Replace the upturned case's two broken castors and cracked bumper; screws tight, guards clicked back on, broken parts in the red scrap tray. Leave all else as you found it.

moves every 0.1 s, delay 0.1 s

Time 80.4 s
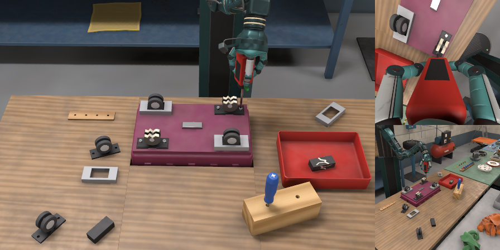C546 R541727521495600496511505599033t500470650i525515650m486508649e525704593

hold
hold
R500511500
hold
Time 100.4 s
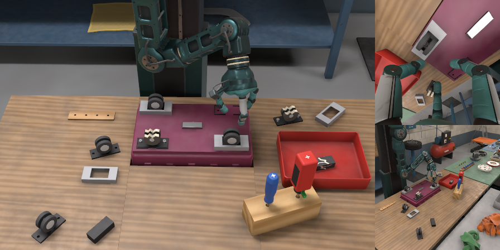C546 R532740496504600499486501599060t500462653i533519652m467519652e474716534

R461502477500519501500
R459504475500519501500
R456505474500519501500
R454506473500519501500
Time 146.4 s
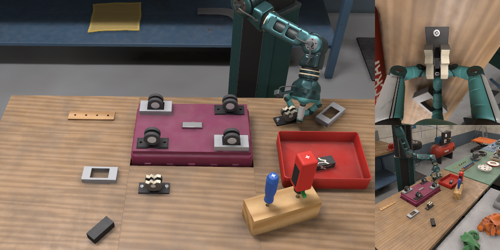C546 R588773525500600500528500596009t500486636i512507636m491505635e546704587

R502467501500501502500
R491466499499504504500
R477470498499506507500
R462479496500508509500
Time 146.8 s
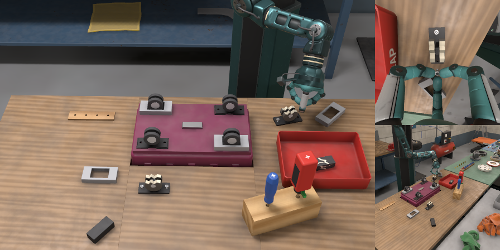C546 R587760525497600499531502595009t500486636i512507636m491505635e546704587

R452487495500508509500
R448492494499507508500
R447493494499507508500
R448493495499507509500
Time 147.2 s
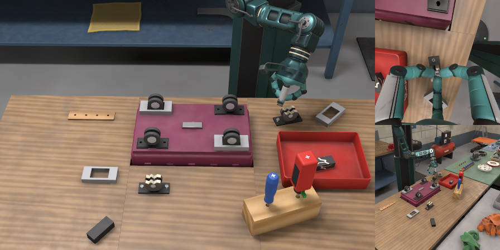C546 R568753523486599499541507591009t500486636i512507636m491505635e541705589

R450494495499507509500
R458500496499506507500
R468507497500504505500
R480513498500502503500
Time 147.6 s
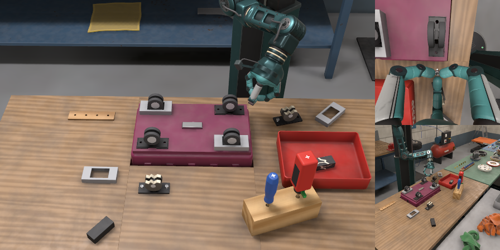C546 R547751521475597500549513587009t500486636i512507636m491505635e536706591

R490514499
R497509500
hold
hold
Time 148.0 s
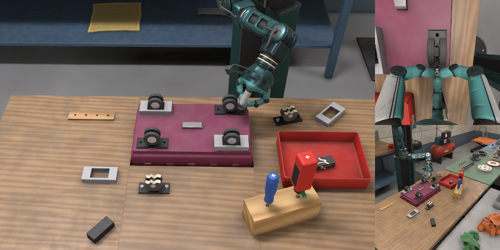C546 R541756520472596501550514586009t500486636i512507636m491505635e535706593

hold
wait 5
R498505500
R496510500
R496509500
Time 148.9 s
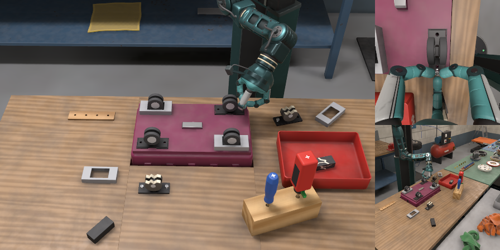C546 R541757520472596500550514586009t500486636i512507636m491505635e535706593

R499504499
R500502500
R501502500500500499500
R500502500500500496500
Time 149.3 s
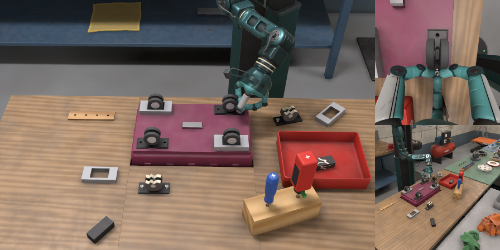C546 R541759520472596500550514586009t500486636i512507636m491505635e534706593

R499501500500500492500
R498500500499500489500
R498500500499500489500
R499499500500500493500
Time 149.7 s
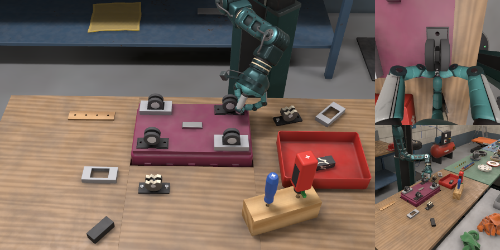C546 R541760520482598500551509586009t500486636i512507636m491505635e533707595

R500500500500500497500
R501500500
hold
hold
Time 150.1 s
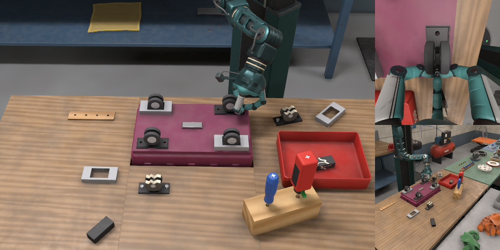C546 R541760520489599500551506586009t500486636i512507636m491505635e532707596

hold
R498501500500500496500i499499500
R498501500501500492500t500499500i499500500
R498501500501500494500i501500500m499501500
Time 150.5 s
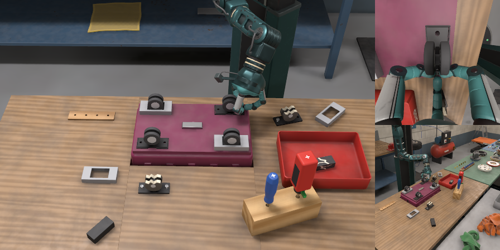C546 R540760520493600500552504586009t500486636i512507637m491505635e531707597

R499500500500500498500t500498500i502501499m498501500
R500500500t500497500i502501499m497502500
R501498500t500497500i503502500m497502500
R503489500t500497500i504502500m495503501
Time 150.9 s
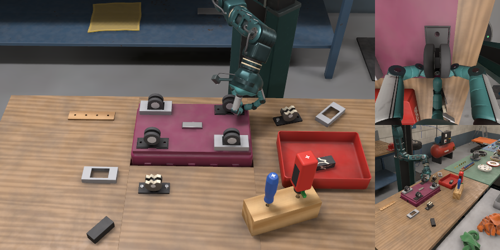C546 R540760520496600500552502586014t500483636i514508636m489507635e531707597

R505480500500501500500m495503501
R510483500500507499500
R514493500500513499500
R518501499500516500500
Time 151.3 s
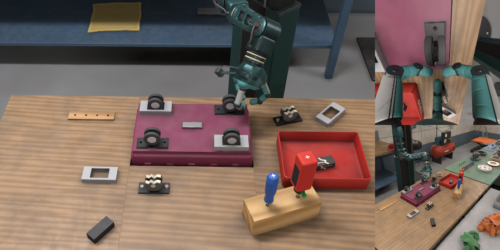C546 R543754520497600500557501582022t500481636i517510636m484509636e532707596

R520505499500518500500
R521507499500518499500
R521507500500518499500
R520507500500518499500
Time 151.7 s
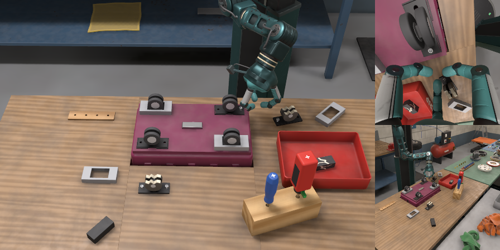C546 R552756520498600501576501565022t500481636i517510636m483510636e536706590

R520506500500518499500
R520506499500518499500
R519506499500518499500
R517506499500516499500
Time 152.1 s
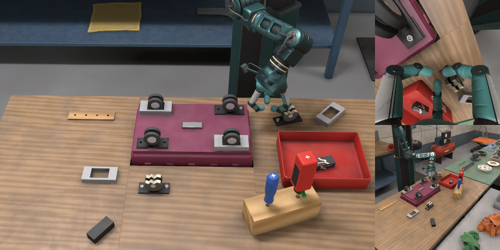C546 R560759520499600500591501542022t500481636i517510636m483510636e541704583

R515505500500513499500
R511503500500509500500
R507502500500506500500
R504501501500504500500
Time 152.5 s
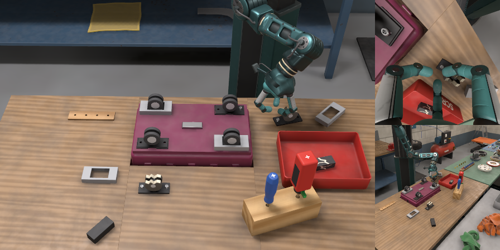C546 R566761519500600500597500526022t500481636i517510636m483510636e546702579

hold
R500500500
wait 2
R501509500500499499500
R501519500
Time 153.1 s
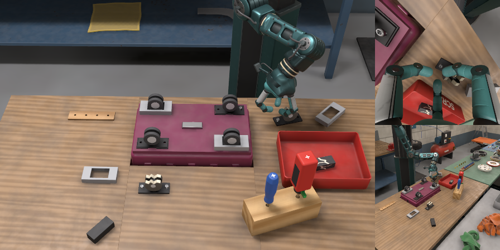C546 R567761520500600500597500523022t500481636i517510636m483510636e547701578

R501522500
R502520499
R503517500
R502514501
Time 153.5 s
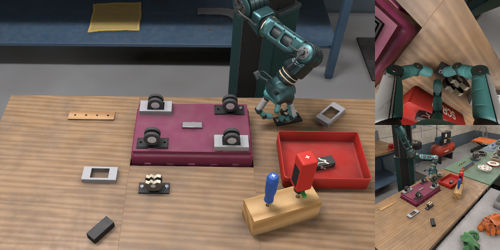C546 R567769519500600500597500524022t500481636i517510636m483510636e547701577

R501507501
R500502500
hold
hold
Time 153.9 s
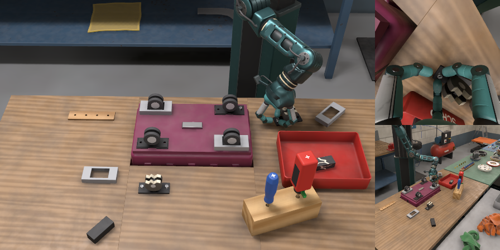C546 R568773520501600500597499524022t500481636i517510636m483510636e548701576

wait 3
R500501500t500505500i496498500m504498500
R499502500
Rt500505500i496498500
Rt500504500i496498500m504498500
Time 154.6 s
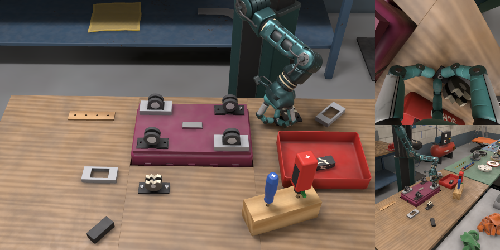C546 R568774519501600500597499524015t500485636i514508636m486508636e548701576

Rt500504500i496498500m504498500
Rt500501500i499500500m500500501
Ri499499499m501500499
Rt500498499
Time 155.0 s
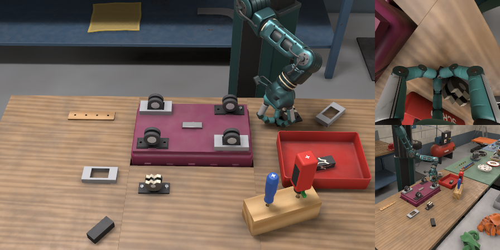C546 R568774519501600500597499524010t500488636i512507637m488507637e548701576

hold
hold
hold
hold
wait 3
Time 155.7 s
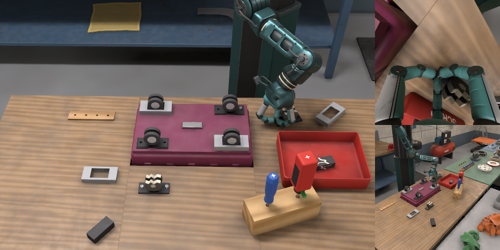C546 R568774520501600500597499524011t500487635i512507636m488507636e548701576

hold
hold
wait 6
R500493500
R499484500
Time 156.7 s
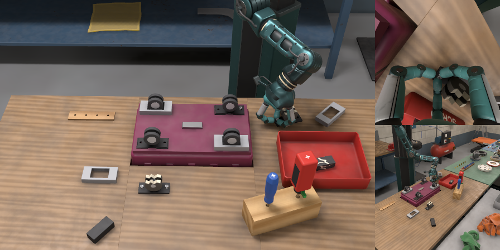C546 R568773520501600500597499524011t500487635i512507636m488507636e548701576

R494475499
R487469497
R474467493
R462468488
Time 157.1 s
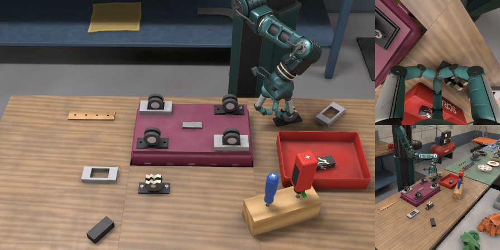C546 R564762518501600500597499524011t500487635i512507636m488507636e546702578

R456470487
R455470486500500500500
R455470486
R456472488500501500500
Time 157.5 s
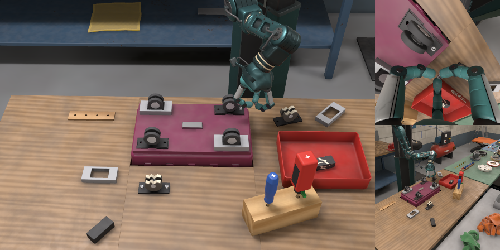C546 R546749513501600500597499524011t500487635i512507636m488507636e539703578

R455479494500504499500
R454488502500507497500
R459504514501511495500
R466517522501514493500
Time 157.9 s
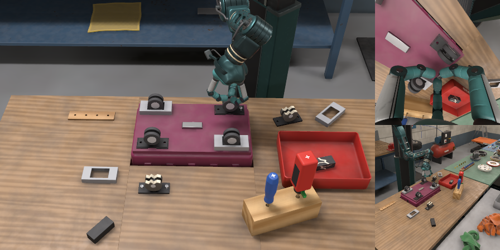C546 R527742512505600500598495517011t500487635i512507636m488507636e533703576

R476523523501514493500
R486522518500511495500
R497520510500506498500
R503516504
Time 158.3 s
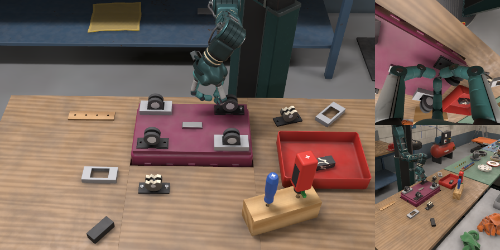C546 R518751520514599499599486499011t500487635i512507636m488507636e529705584

R504509500
hold
R500500500500500500500
R500500500
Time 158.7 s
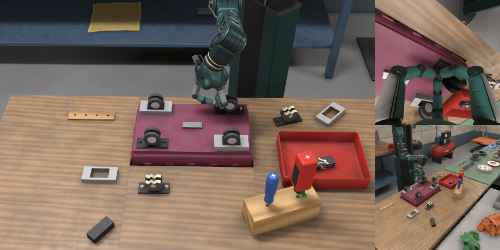C546 R519754520514599499599486498011t500487635i512507636m488507636e529705586

hold
hold
hold
hold
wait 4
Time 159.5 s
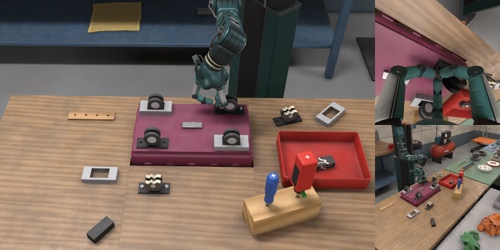C546 R519754520514599499599486498011t500487635i512507636m488507636e529705585

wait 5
R500504501
R500508501
R500510502
R500509502
R500507500
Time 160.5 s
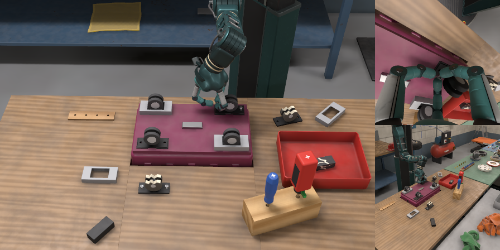C546 R519757521514599500599486498011t500487635i512507636m488507636e529706586

R501504499
R501502499
R501502499
R501502499500500502500
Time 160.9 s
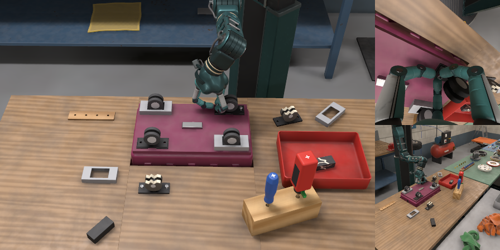C546 R519759521514599500599486498011t500487635i512507636m488507636e529706586

R502501499500500504500
R501500500500500505500
R500500500500500506500
hold
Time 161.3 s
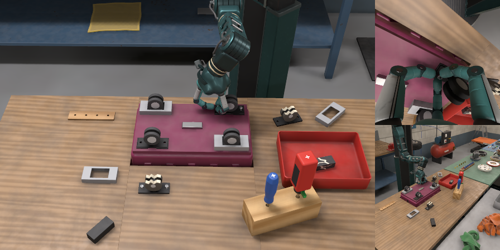C546 R520759520510600499600490498011t500487635i512507636m488507636e529706586

hold
R500500500
hold
hold
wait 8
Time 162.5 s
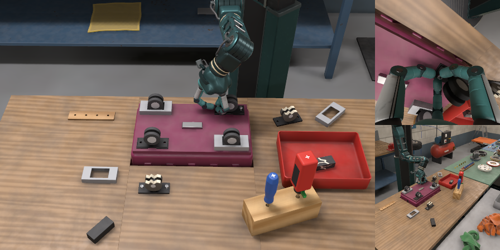C546 R520760520506600500600494498011t500487635i512507636m488507636e530705586

R501502501501500502500
R501503501501500503500t500498501i501501500m499501500
Rt500495501i504502500m496502500
Rt500494501i505503500m496503500
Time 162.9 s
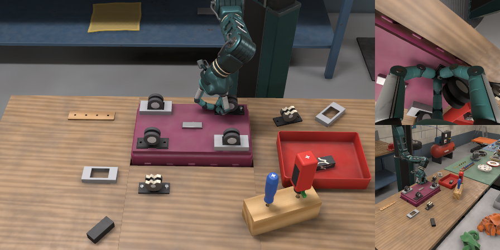C546 R520760521504600500600496498013t500485636i513507636m487508636e530705586

hold
R499498500
R498490500
R495481500
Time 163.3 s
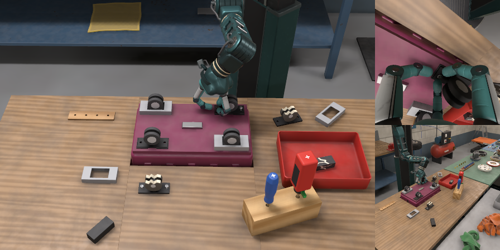C546 R520760521504600500600496498022t500480636i517510636m483510636e530705586

R483477501500499500500
R470477502500497500500
R461479502500495500500
R457482502500494501500
